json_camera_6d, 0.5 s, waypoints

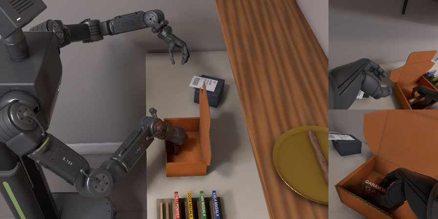R 48 111 1551, -1 37 93, 100 -3 2, 21, tips 12 23 105, 20 56 105, 5 57 106, -9 34 52, -19 33 47. L 56 -191 1548, -1 100 -2, -100 -1 -6, 26, tips 13 -20 105, 18 -59 105, 3 -58 105, -10 -59 102, -23 -61 92. Base. Camera 1230, -1 -71 -71
{"right": {"position": [0.048, 0.111, 1.551], "rotation": [-0.036, -0.927, 0.374, 0.999, -0.030, 0.023], "gripper": 0.021, "thumb": [0.012, 0.023, 0.105], "index": [0.020, 0.056, 0.105], "middle": [0.005, 0.057, 0.106], "ring": [-0.009, 0.034, 0.052], "little": [-0.019, 0.033, 0.047]}, "left": {"position": [0.056, -0.191, 1.548], "rotation": [0.057, -0.017, -0.998, -0.998, -0.007, -0.057], "gripper": 0.026, "thumb": [0.013, -0.020, 0.105], "index": [0.018, -0.059, 0.105], "middle": [0.003, -0.058, 0.105], "ring": [-0.010, -0.059, 0.102], "little": [-0.023, -0.061, 0.092]}, "base": [0.000, 0.000, 0.000]}

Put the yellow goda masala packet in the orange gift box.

{"right": {"position": [0.050, 0.088, 1.495], "rotation": [-0.039, -0.925, 0.378, 0.999, -0.032, 0.026], "gripper": 0.021, "thumb": [0.012, 0.022, 0.105], "index": [0.020, 0.056, 0.105], "middle": [0.005, 0.057, 0.106], "ring": [-0.009, 0.034, 0.055], "little": [-0.018, 0.033, 0.049]}, "left": {"position": [0.056, -0.191, 1.548], "rotation": [0.057, -0.017, -0.998, -0.998, -0.007, -0.057], "gripper": 0.026, "thumb": [0.013, -0.020, 0.105], "index": [0.018, -0.059, 0.105], "middle": [0.003, -0.058, 0.105], "ring": [-0.010, -0.059, 0.102], "little": [-0.024, -0.061, 0.091]}, "base": [0.000, 0.000, 0.001]}
